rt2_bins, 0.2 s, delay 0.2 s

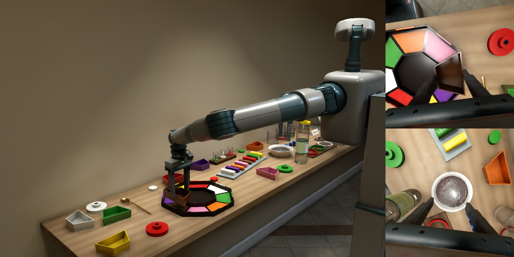R 597 -415 123, 0 0 -100, 86 -51 0, 94. L 548 560 82, -1 0 -100, -1 100 0, 76. Base. Camera -525 1537 764, 69 -68 -26, -71 -71 -1

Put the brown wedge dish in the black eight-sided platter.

0 128 128 128 128 128 128 67 133 129 121 128 128 126 112 128 128 128
